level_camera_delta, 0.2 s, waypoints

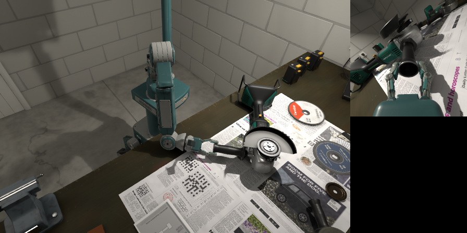R 175 765 538, 98 0 -21, -18 52 -83, 39. Base. Camera 816, 0 73 69, 100 -1 0

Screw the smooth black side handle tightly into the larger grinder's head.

R500500500553500487490 B500500500
